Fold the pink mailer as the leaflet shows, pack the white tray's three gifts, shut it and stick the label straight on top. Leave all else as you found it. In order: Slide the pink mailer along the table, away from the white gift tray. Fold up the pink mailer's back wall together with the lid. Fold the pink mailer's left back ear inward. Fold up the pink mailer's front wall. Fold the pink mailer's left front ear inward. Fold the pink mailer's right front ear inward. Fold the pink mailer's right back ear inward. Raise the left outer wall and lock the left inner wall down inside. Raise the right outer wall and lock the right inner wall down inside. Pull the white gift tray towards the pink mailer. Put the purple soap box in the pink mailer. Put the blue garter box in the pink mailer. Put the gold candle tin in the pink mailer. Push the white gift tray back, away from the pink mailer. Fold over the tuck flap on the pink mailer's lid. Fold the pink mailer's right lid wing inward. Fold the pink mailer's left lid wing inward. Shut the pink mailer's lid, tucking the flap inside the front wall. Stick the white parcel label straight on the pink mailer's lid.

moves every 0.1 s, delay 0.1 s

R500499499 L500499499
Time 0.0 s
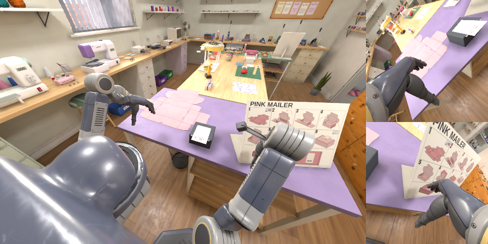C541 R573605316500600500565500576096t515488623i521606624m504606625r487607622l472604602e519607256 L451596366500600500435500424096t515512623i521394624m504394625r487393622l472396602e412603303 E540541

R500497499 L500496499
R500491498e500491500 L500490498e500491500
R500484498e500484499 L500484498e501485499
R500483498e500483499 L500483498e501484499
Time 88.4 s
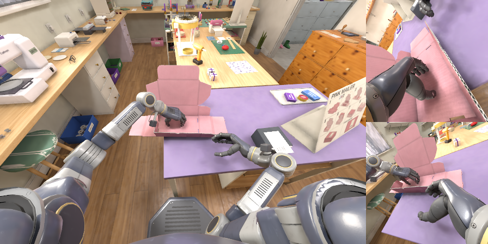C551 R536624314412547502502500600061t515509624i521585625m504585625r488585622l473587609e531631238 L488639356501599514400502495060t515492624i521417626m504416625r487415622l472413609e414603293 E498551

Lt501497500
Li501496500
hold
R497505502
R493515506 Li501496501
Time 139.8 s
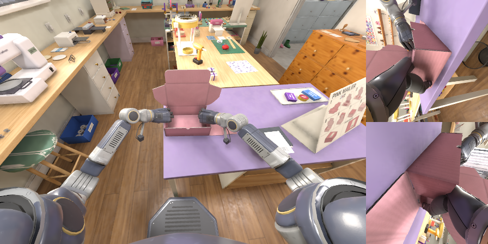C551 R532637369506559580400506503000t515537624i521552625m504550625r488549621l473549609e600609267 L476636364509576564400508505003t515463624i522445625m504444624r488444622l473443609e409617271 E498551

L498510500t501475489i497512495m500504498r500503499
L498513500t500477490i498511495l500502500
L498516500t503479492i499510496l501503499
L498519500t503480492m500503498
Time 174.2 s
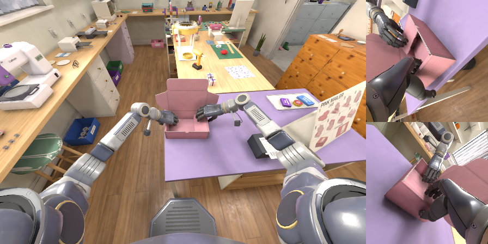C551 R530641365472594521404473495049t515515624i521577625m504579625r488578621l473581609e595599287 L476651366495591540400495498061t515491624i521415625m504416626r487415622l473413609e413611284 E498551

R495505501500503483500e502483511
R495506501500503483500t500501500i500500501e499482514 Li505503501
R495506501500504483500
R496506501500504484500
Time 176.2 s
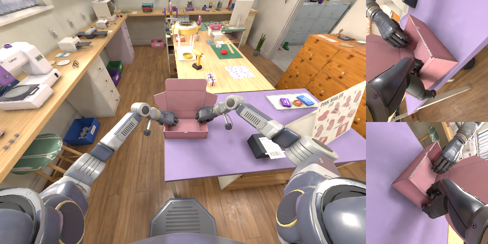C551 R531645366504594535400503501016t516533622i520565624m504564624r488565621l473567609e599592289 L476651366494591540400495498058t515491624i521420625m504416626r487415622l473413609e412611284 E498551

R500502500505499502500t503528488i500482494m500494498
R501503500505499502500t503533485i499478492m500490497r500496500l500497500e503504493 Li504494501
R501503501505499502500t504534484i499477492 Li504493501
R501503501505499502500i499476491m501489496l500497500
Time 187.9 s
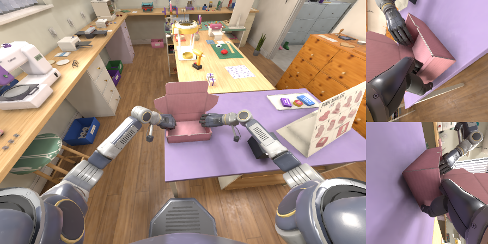C551 R534649365477576560403487480019t515530625i521563626m504564625r488564621l472566609e599608271 L476649357487592538401491488018t515470624i521435625m504437625r487436621l472434610e411614278 E498551

hold
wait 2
R500500499500500500500t500496500i500503500m500503500r500503500l500503500 Lt500503500i500497500m500497500r500497500l500497500
L500499499
R499493496498500500500t500493500i500506500m500506500r500506500l500506500 L500492496499500499500t500506500i500494500m500493500r500494500l500494500
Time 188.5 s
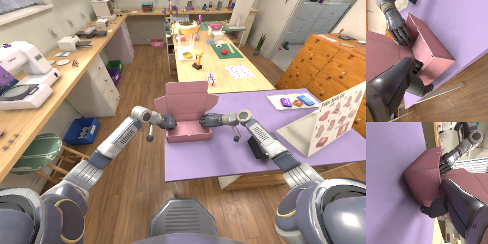C551 R534649365477576560403487480026t515527625i521567626m504568625r488568621l472570609e599608271 L476649357487592538401491488026t515474624i521433625m504433625r487432621l472430610e411614278 E498551

R500481491495500499500i500506500m500505500r500505500l500506500 L500481493498501497500i500495500
R500470487492501498500t501494500i500506500m500505500r500505500l500506500 L500471490497501496500t501505500i500495500m500495500r500495500l500495500
R500465484489501497500t501495500i500505500m500504500r500504500l500505500e516475509 L500466488496501496500
R501464483488502498500t500495500i500505500m500505500r500505500l500505500e516472509 L499465487495501496500t500503500i500497500m500498500r500497500l500497500
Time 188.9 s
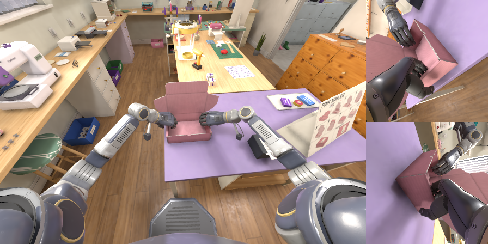C551 R534642361479581554403487482040t515520625i521574626m504574625r487575621l472577609e602604272 L476642354491593535401494489039t515480624i521426625m504426626r487426622l472424610e410613278 E498551

R504466485488504499500t500496500r500504500e514475506 L497466487495500495500t500502500
R507469487488506500500t500496500i500504500m500504500r500505500l500504500e512480503 L495469487495498494500t500501500i500499500r500499500
R510473489489509502500r500503500e511484498 L492474488495497493500
R513476490489511503500t500497500i500503500m500503500r500503500l500503500e510486495 L490477488495496493500t500499500i500501500m500501500r500501500l500501500
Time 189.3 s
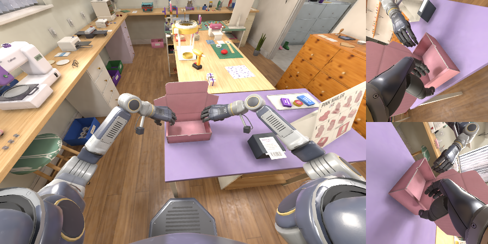C551 R537626353483591538401485492051t515514625i521580626m504580625r487581621l472583609e610591273 L475626348499596527401502488044t515482624i521424625m504424626r487423621l472421610e406609279 E498551

R516477491489513503500e510487493 L489477488496495493500
R516478492489514503500t500496500i500503500m500503500r500503500l500502500e510487492 L489478488496494493500t500497500i500501500r500502500l500502500
R516478492489514503500e510486492 L488479488495494492500t500493499i500504499m500502499
R513483493492510503500l500501500 L490484491496495494500t500499500i500501500m500501500
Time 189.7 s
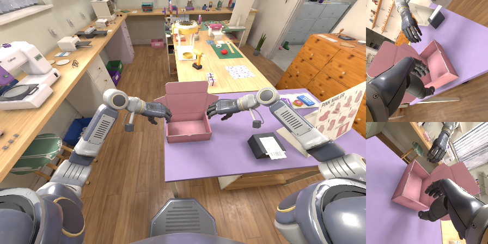C551 R544617350485596526403481515058t515510625i521583626m504583625r487584621l472586609e615585269 L471616343508597521403512480041t515480624i521425625m504425625r487425622l472423610e403610276 E498551

R506492496 L495492495t500502500
R501498499499501500500
hold
hold
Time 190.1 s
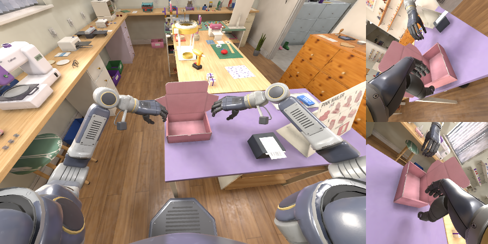C551 R547613348485597521404480522060t515509625i521584626m504584625r487585621l472587609e616584269 L469613341511598519404515476040t515480624i521425625m504426625r487425622l472423610e403610276 E498551

L500500499
hold
R499498498
hold
hold
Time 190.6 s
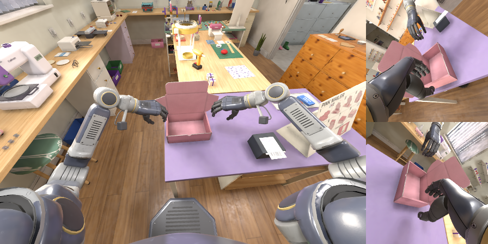C551 R546613348485597521404480522060t515509625i521584626m504584625r487585621l472587609e616584269 L469613341511598519404515476040t515481624i521425625m504426625r487425622l472423610e403609276 E498551

hold
R516494484498506501500 L488500497501498501500
R534489470496513502500e514498457 L476500495502496503500
R541487463495515502500e514496449 L472498493502496504500
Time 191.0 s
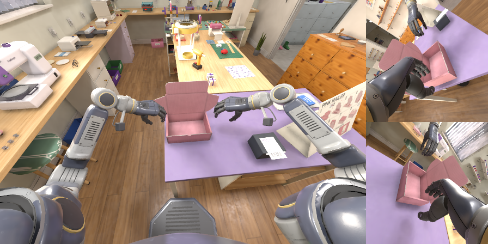C551 R552612343485597520406480529060t515509625i521584626m504584625r487585621l472587609e617584264 L466614341509598520404514474040t515481624i521425625m504426625r487425622l472423610e402610274 E498551

R540488463495514501500e509496451 L473498493502496504500
R539489466494514501500e505496453 L472500495502495505500
R539488467494515502500e501495453 L472501496502495505500
R539488466494515502500e498495453 L473500495502496504500
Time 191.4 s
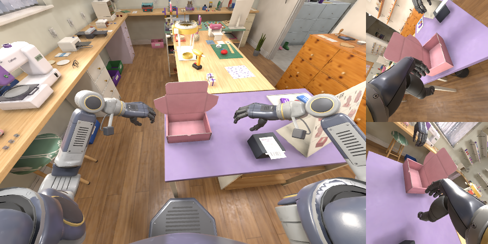C551 R569607328487598516416481550060t515509625i521584626m504584625r487585621l472587609e621583242 L453614339501597524406509468040t515481624i521425625m504426625r487425622l472423610e399611268 E498551

R536489467495513502500e495496458 L474499495502496504500
R522493479497508501500e496497476 L484499496
Re500496493 L495500498
hold
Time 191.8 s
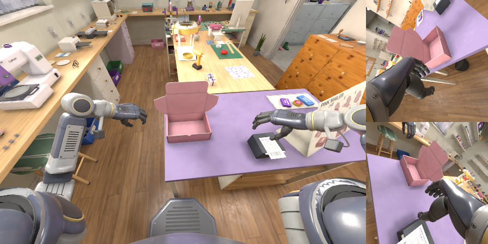C551 R581603318487598513426482564060t515509625i521584626m504584625r487585621l472587609e620581225 L444613338496597526407506464040t515481624i521425625m504426625r487425622l472423610e397611264 E498551

R500500501
E502500
E519498
E548495
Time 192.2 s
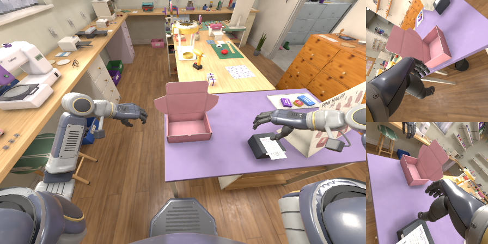C551 R582603317487598512426482565060t515509625i521584626m504584625r487585621l472587609e620581223 L445613338496597525407505465040t515481624i521425625m504426625r487425622l472423610e397611264 E499551

R499500499 E580492
E602490
E604490
E586492
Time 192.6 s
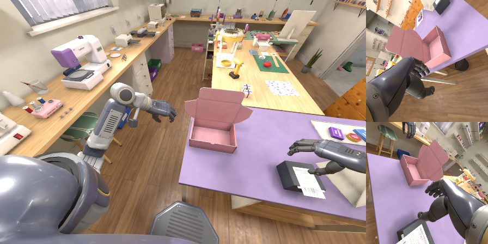C549 R606604284492598516451482586060t515509625i521584626m504584625r487585621l472587609e611582183 L484614349505597525400505498040t515481624i521425625m504426625r487425622l472423610e414612295 E518549

E553495
hold
hold
hold
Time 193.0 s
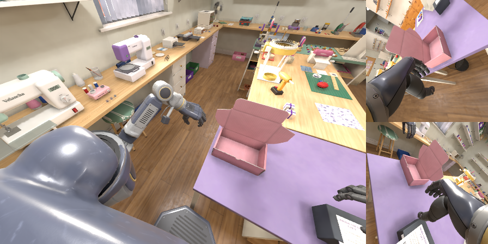C548 R616604256496598517473482595060t515509625i521584626m504584625r487585621l472587609e597582157 L513615349511597524403505522040t515481624i521425625m504426625r487425622l472423610e432612313 E532548

hold
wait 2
B500499499
B501492497
B502481492
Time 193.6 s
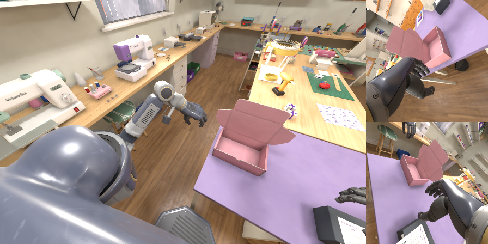C548 R616604256496598517473482595060t515509625i521584626m504584625r487585621l472587609e597582157 L514615349511597524403505522040t515481624i521425625m504426625r487425622l472423610e432612313 E532548

B502468487
L504498497501500501500 B503457482
L504498496 B503448478
B503443476
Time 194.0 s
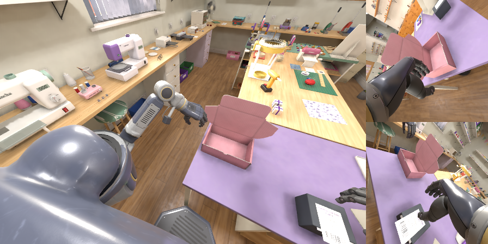C548 R617604255496598517473482595060t515509625i521584626m504584625r487585621l472587609e595582159 L514615349511597524403505522040t515481624i521425625m504426625r487425622l472423610e430612314 E532548

B504441475
B504442475
B503445476
B503451479
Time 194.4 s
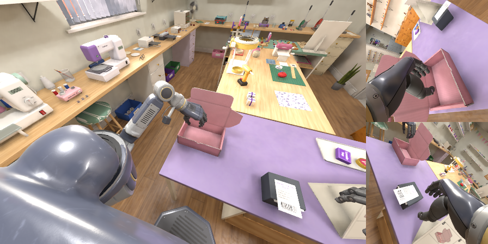C548 R616605256496598517473482595060t515509625i521584626m504584625r487585621l472587609e594582159 L513615349510597524403505522040t515481624i521425625m504426625r487425622l472423610e428612314 E532548

B503459482
B502470487
B501482492
B501493497
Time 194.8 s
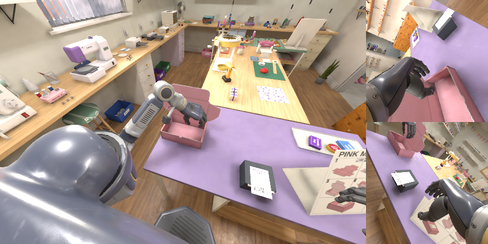C548 R615605256495598518474482595060t515509625i521584626m504584625r487585621l472587609e594582159 L513614349510597524403504522040t515481624i521425625m504426625r487425622l472423610e429612314 E532548

B502494500
B505486500
B508474498
B511463497
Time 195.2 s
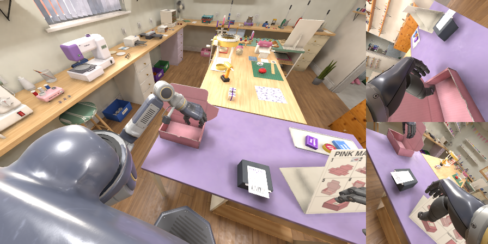C548 R617603255497598517473483595060t515509625i521584626m504584625r487585621l472587609e598582157 L515615349511597524403506522040t515481624i521425625m504426625r487425622l472423610e434612313 E532548

B513455497
B515449497
B516444497
B518440496
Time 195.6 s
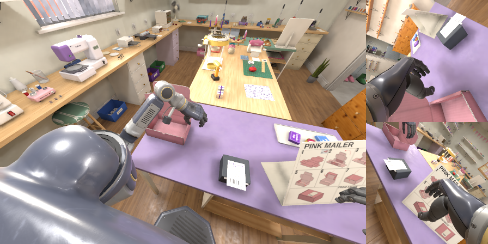C548 R616604256496598517473482595060t515509625i521584626m504584625r487585621l472587609e593582158 L514615349510597524403505522040t515481624i521425625m504426625r487425622l472423610e429612315 E532548

B519438496
B519437496
B518438496
B518440496
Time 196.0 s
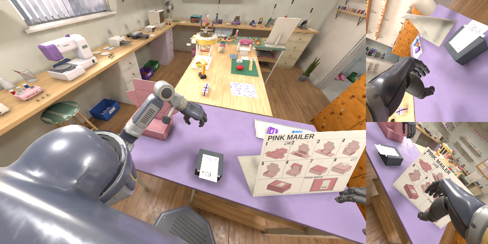C548 R616604256496598517473482595060t515509625i521584626m504584625r487585621l472587609e593582158 L514615349510597524403505522040t515481624i521425625m504426625r487425622l472423610e428612314 E532548

B517444497
B515449497
B513456497
B511464497
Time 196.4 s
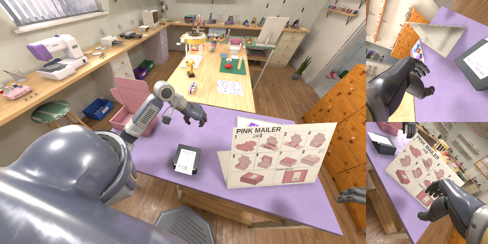C548 R616605256496598517473482595060t515509625i521584626m504584625r487585621l472587609e593582158 L513615349510597524403505522040t515481624i521425625m504426625r487425622l472423610e429612314 E532548

B508473498
B505482499
B503492500
hold
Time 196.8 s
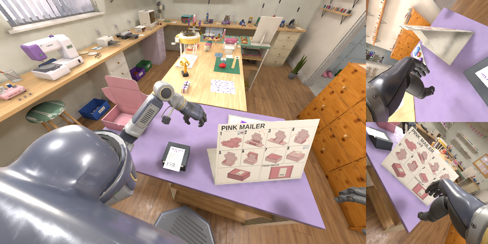C548 R616605256496598517473482595060t515509625i521584626m504584625r487585621l472587609e595582157 L513615349510597524403505522040t515481624i521425625m504426625r487425622l472423610e431612314 E532548

hold
hold
hold
hold
